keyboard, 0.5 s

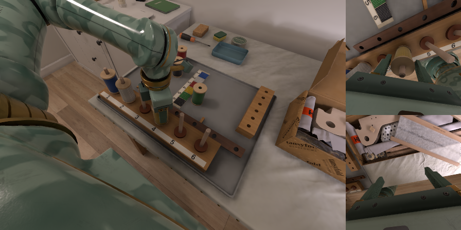R 583 140 -4, 0 100 0, 81 0 -59, 110. L -40 353 246, -2 100 1, 30 1 -95, 62. Base. Head 36 57. Camera 463, 0 84 54, 100 0 0

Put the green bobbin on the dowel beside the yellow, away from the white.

L> d2 r36 w2
